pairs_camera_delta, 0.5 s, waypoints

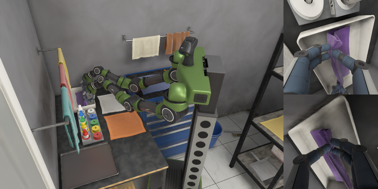R -510 -53 1864, -36 76 54, 93 29 21, 0, tips 0 -8 142, 12 8 144, -12 8 144. L -447 47 1724, -36 77 53, -93 -27 -24, 1, tips 0 10 143, 12 -8 144, -12 -8 144. Base. Camera 1104, 0 -82 -58

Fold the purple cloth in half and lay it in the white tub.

R: position x=+7 y=-6 z=+2 rotation rx=+0.4 ry=+3.6 rz=-2.7 thumb thumb_x=+0 thumb_y=+23 thumb_z=-14 index index_x=+0 index_y=-18 index_z=-9 middle middle_x=+0 middle_y=-18 middle_z=-9 | L: position x=+10 y=-5 z=+0 rotation rx=-0.4 ry=+2.8 rz=-2.9 grip=-1 thumb thumb_x=+0 thumb_y=-25 thumb_z=-15 index index_x=+0 index_y=+19 index_z=-10 middle middle_x=+0 middle_y=+19 middle_z=-10 | base forward=+0 left=+0 turn_left=+0.0
